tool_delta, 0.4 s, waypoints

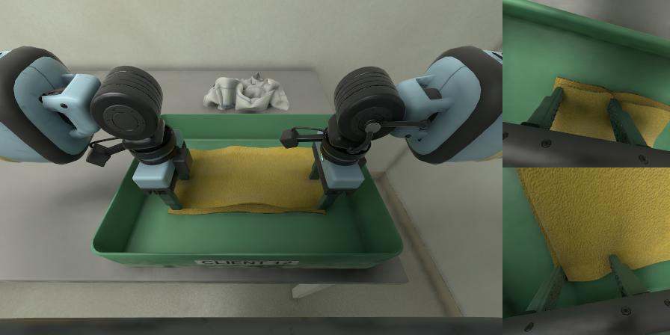R 145 347 215, 0 100 1, 0 -1 100, 64. L -153 346 214, 0 100 0, 0 0 100, 64. Base. Head 0 52. Camera 374, 0 78 62, 100 0 0

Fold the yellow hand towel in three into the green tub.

R500501465501500500503 L500500466500500500502 B500500500 E500500
